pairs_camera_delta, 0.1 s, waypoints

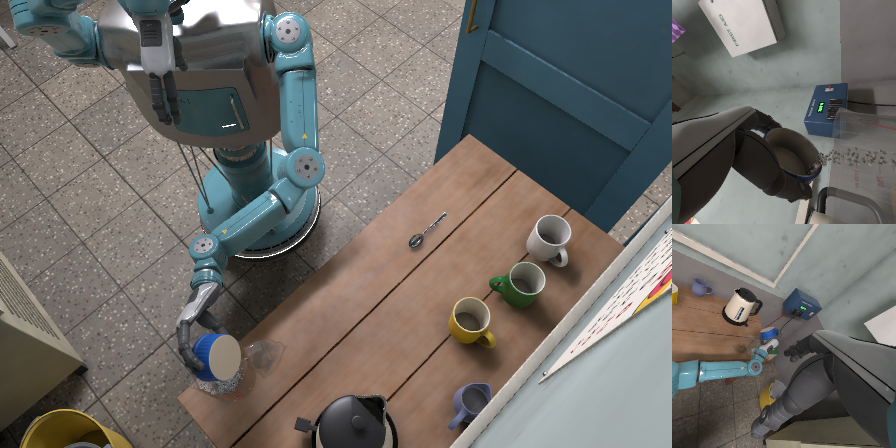R -276 -232 967, 5 46 89, -2 89 -46, 96, tips 15 -12 123, 21 106 124, 4 106 125. L -232 251 1052, 53 83 -18, 53 -15 84, 80, tips 16 0 125, 21 -95 125, 4 -95 125. Camera 2048, -5 -46 -89

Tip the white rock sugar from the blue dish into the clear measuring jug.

R: position x=+0 y=+0 z=+0 | L: position x=-3 y=+0 z=+1 rotation rx=-0.3 ry=+2.8 rz=-1.4 grip=-14 thumb thumb_x=+2 thumb_y=-42 thumb_z=-4 index index_x=+0 index_y=+30 index_z=-1 middle middle_x=+0 middle_y=+14 middle_z=-1
